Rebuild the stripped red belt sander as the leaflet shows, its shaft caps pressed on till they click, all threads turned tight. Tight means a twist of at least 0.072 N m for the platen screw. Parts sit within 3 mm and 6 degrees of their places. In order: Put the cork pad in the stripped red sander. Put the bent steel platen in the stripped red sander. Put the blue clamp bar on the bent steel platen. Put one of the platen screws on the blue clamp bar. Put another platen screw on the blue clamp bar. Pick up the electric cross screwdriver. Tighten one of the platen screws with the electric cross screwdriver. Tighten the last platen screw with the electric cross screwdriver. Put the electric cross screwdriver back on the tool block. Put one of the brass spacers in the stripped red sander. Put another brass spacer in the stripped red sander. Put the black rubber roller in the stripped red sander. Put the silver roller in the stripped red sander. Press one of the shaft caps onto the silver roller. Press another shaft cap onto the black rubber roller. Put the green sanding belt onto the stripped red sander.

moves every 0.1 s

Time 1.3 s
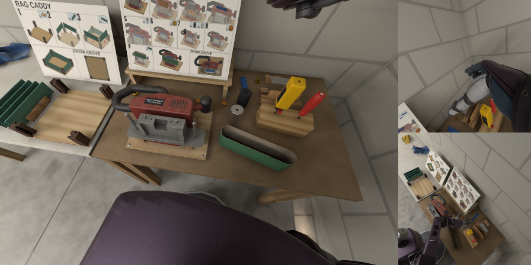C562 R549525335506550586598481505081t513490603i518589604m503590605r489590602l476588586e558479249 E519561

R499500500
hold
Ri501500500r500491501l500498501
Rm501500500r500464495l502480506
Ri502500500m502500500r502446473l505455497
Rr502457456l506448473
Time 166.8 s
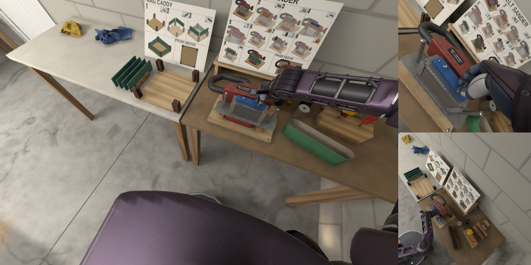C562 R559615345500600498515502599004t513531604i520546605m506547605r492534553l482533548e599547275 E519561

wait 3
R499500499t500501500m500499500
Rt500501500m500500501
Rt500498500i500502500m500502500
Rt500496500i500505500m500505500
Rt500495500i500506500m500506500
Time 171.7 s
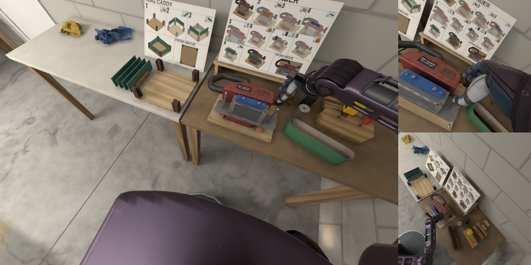C562 R575603342473596511544502590052t513510605i518573606m504575605r490577602l477578590e610555258 E519561

R526499494506514511500
R526499494507514511500m500501500
R526499494508514511500e509502474
R525499493509514510500
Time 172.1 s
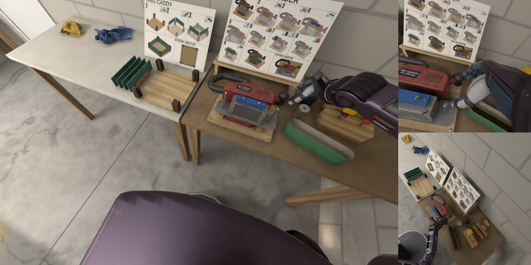C562 R585602340463590525559502581061t512503605i518577606m504576606r490577602l477578590e614557248 E519561

R525498493509514510500
R525499493509515509500
R525500494509515508500
R524501494509515508500
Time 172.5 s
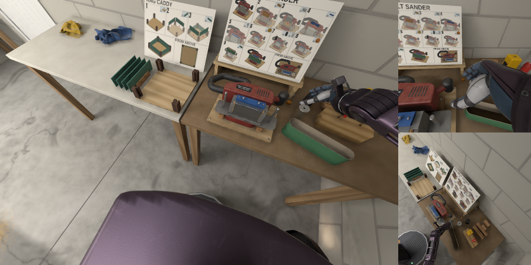C562 R597602338459579546576501565061t512503605i518577606m504576605r490577602l477578590e616559239 E519561

R524501494510516507500
R523501494510517506500
R523502494509517505500
R522503495509517505500
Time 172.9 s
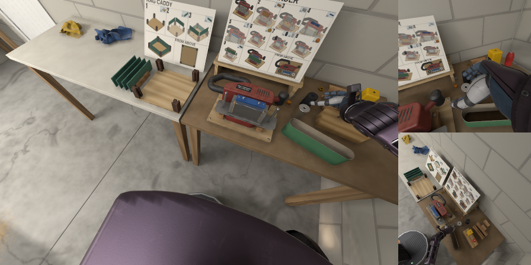C562 R608602336466568565589501545061t512503605i518577606m504576605r490577602l477578590e617562233 E519561

R522503495509517504500
R522503495509517503500
R521503495509518502500
R521504495509518501500
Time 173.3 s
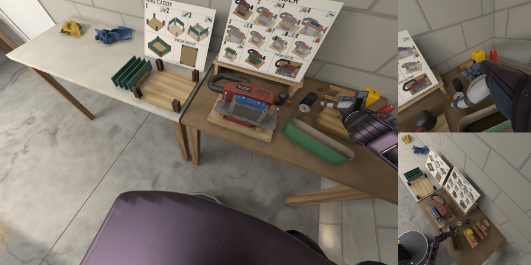C562 R618604335482557580598501522062t512503605i518577606m504576605r490577602l477578590e616566230 E519561

R521505495508518501500e498508503
R521505495508518501500e498507504
R520504496508518500500e497510505
R520504496508518499500e495517505
